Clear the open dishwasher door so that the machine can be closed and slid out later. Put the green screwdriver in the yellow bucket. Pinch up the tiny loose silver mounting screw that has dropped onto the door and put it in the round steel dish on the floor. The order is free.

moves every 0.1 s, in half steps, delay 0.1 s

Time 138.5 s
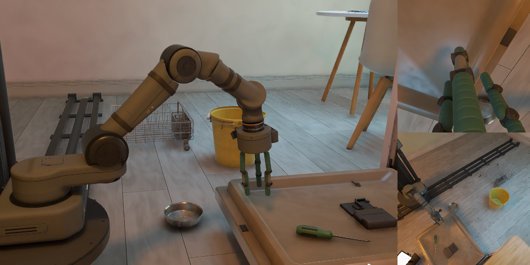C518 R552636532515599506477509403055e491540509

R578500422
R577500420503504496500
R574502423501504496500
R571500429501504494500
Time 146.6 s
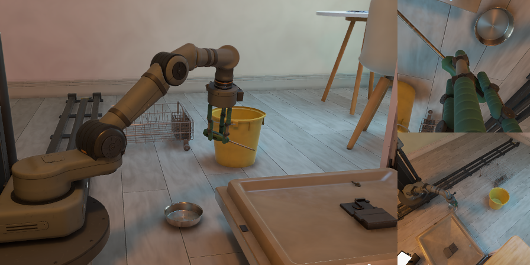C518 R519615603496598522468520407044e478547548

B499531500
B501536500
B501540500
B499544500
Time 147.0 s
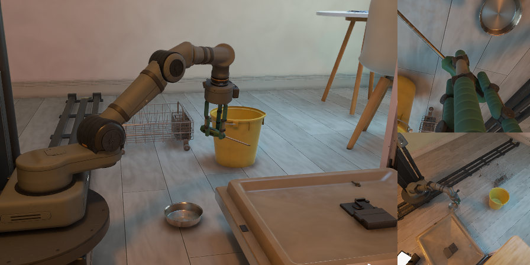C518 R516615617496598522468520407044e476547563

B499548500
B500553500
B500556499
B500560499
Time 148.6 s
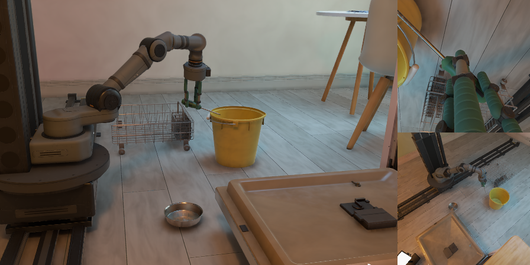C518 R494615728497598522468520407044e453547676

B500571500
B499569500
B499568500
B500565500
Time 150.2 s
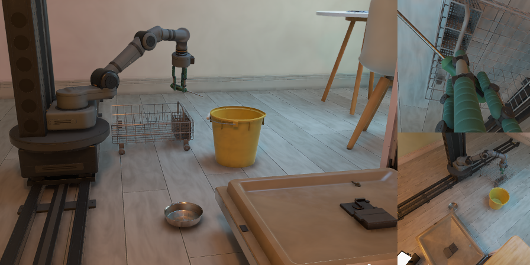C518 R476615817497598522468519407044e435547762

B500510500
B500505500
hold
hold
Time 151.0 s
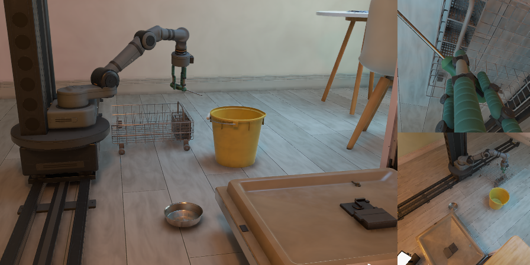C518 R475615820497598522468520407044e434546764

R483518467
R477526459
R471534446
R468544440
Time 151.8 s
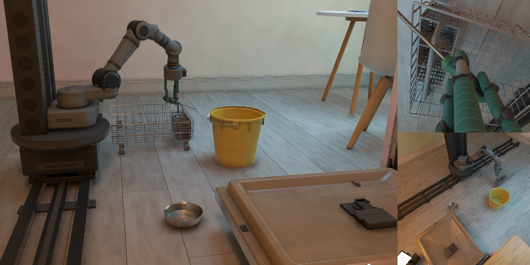C518 R465636802497597523467520408044e431536752

R499602496
R500602498
R500598500
R494600499
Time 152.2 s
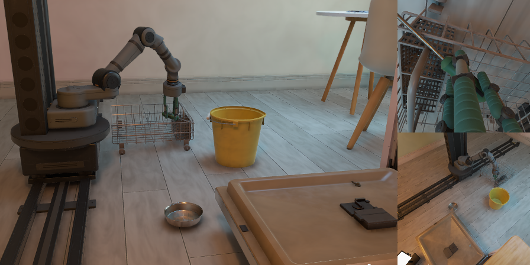C518 R466655801500598522468521408043e436543757

R483632495502498513490
R503510505502500502490
R503510505502500502490
hold
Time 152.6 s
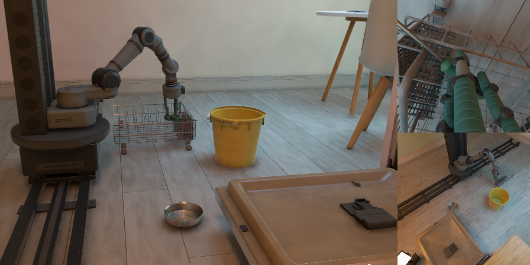C518 R467655802505598519469520407042e434543759

hold
hold
R498508498
hold
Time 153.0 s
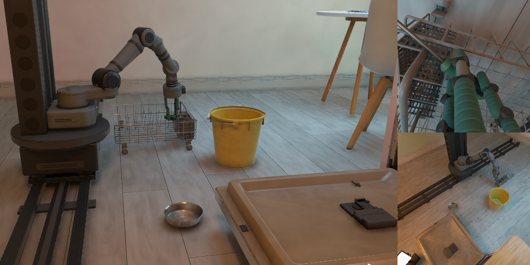C518 R468655802504598521469521407042e434543758

R498504500
hold
R498502500
R498500500
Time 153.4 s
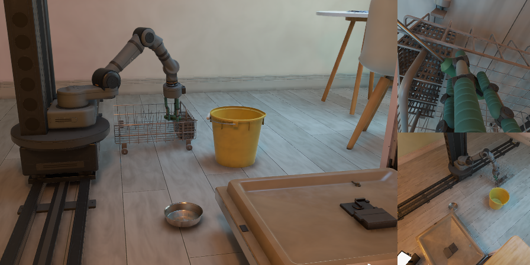C518 R468655802504598521468521407042e435543758

R498496502
R500482502
R502464502
R502444500
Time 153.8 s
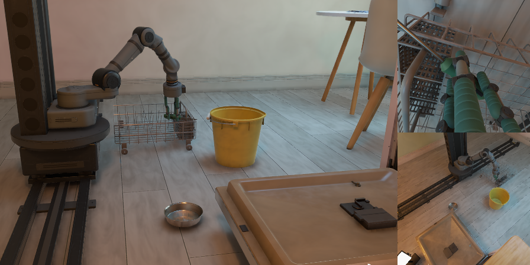C518 R468651802503598521468521408042e433541756

R502428500
R502410500
R502400500
R504394499
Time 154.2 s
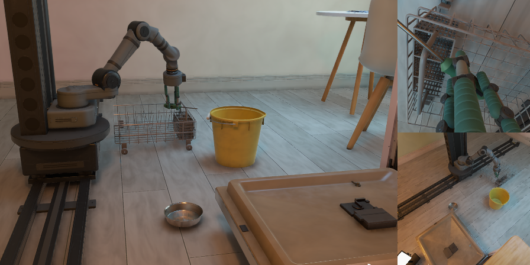C518 R468633802503598521468521408042e428533752

R509398497
R522414492502506502500
R533436487506514503500
R535462488508522503500
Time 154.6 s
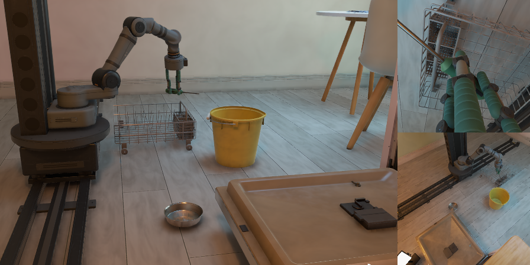C518 R472614800503597523463522410042e426530747

R530478489510530504500
R531488487510532504500
R537488484512532502500
R541492485511532504500
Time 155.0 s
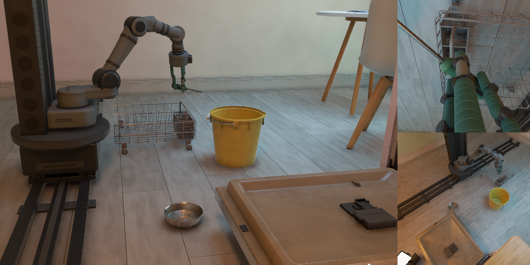C518 R479610797506596529443527422042e427529743

R543492483510532504500
R544494481510532504500
R544492481510534502500
R544492481510534502500
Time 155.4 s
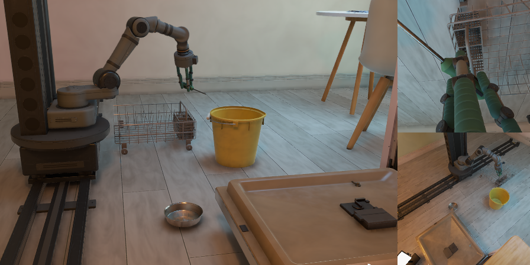C518 R489609793511593534425530441042e430530740

R542492481512532502500
R544492481511532504500
R544492481510532504500
R543492483510532504500
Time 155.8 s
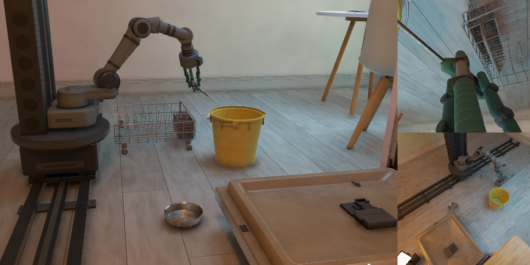C518 R498607789517591537412532464042e433531737

R544492481510532502500
R544492479510532502500
R542492481512532502500
R544492481511534504500
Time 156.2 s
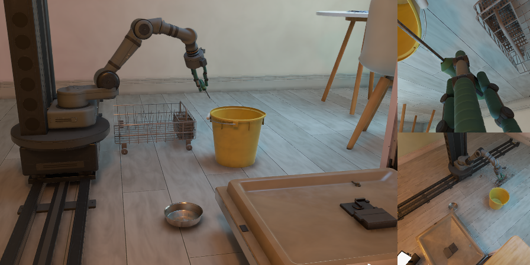C518 R507605785525588540406531489042e435532735

R544492481510532504500
R544492481510532504500
R542494483510532502500
R539494484510532502500
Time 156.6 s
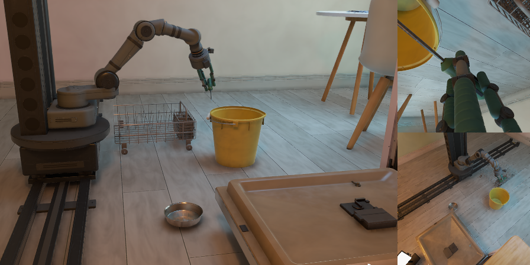C518 R517604781532586539405528515042e438534733

R535496486510532502500
R533498483510534504500
R531498485510534504500
R531498487510532502500
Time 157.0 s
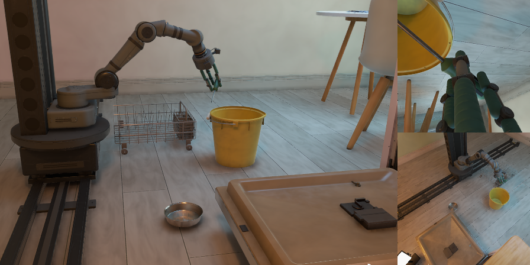C518 R524603777539584537411523540042e440535734

R533500485510532502500
R546506478511532504500
R562508470511532504500
R571514465510532504500
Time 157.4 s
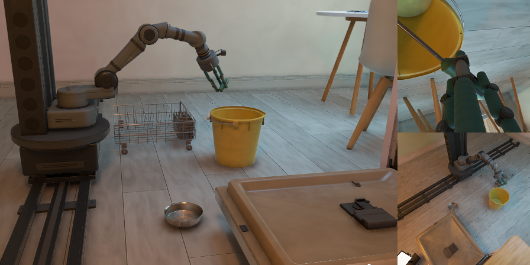C518 R534604773545583534423517562042e445540734

R571518467510532502500
R564520470510530502500
R555518475508528501500
R544518481506524501500
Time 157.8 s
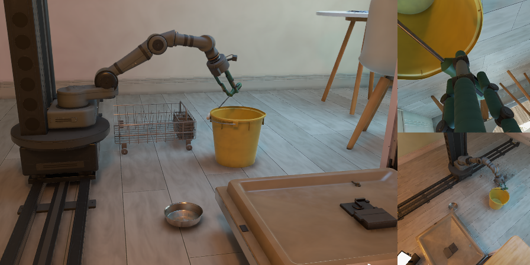C518 R548608766550582529439510578042e454551733

R535516486506520499500
R529512487506514499500
R520508491504510501500
R511504496502506500500
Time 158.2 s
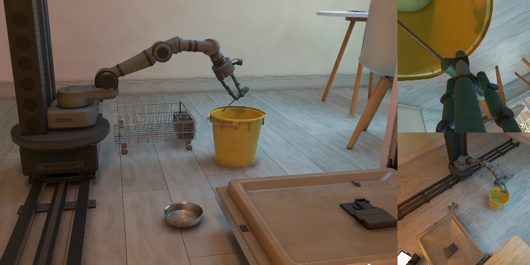C518 R554612763552581526448506585042e459558732

hold
hold
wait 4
R500498498
hold
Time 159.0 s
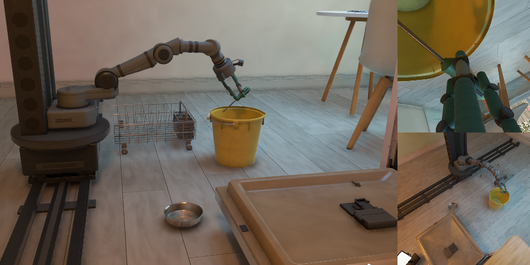C518 R555611763553581526449506586042e459559732

hold
hold
R502514500498500500500
R506530501
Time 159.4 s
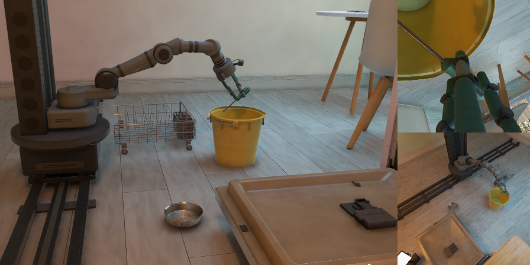C518 R555612763553581525449506586042e459559732

R510548502498498500500
R510556502498496500500
R510568502496496499500
R512574502
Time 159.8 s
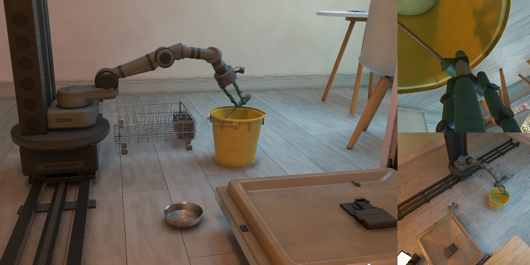C518 R557625763552582525447508585042e461565733

R511578504496496499500
R510578502494496499500
R508578501
R506578503
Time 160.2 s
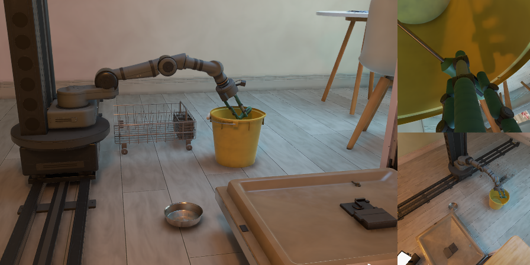C518 R559642764552583523445511583042e464576734

R504574501500500498500
R504566501
R500556500
R500546500
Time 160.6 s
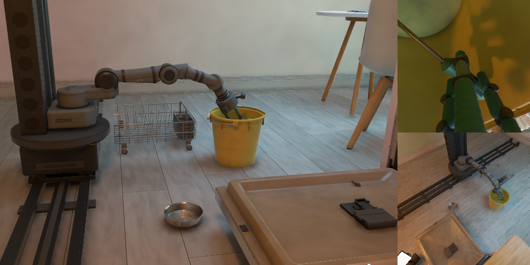C518 R560657764552582523446511583042e465585735

R500534500
R500526498
R500512500
hold
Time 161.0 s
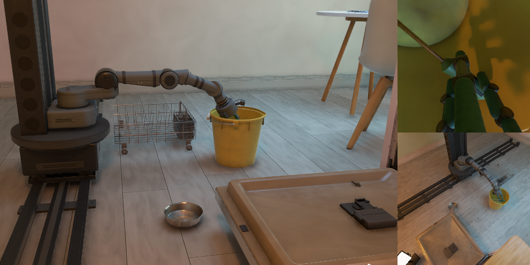C518 R560663764552582523446511583042e465590734

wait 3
R500500500
hold
R500502500
R500502500
R500504500
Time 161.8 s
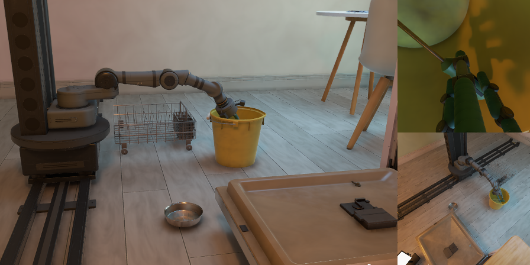C518 R560663764552582523446511583042e465590734

R500504500
R500504500
R500504500
R500506500
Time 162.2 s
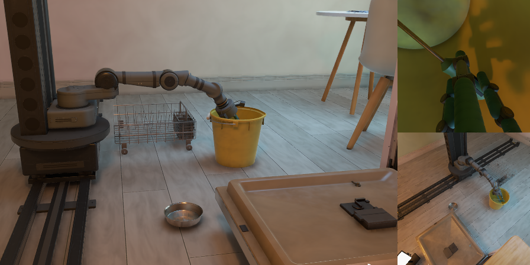C518 R560664764552582523446511583042e465591734

R502506500e502510498
R502506500
R500508500
R500504500
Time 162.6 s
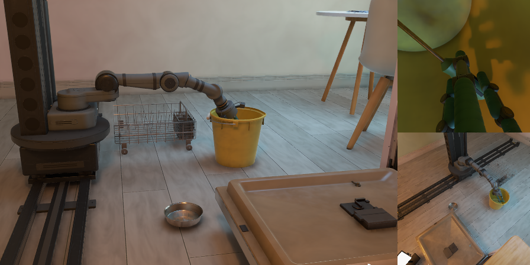C518 R560666764552582523446511583042e465592734

R498512500
R500510500
R502510500e500514500
R502508500e500514500
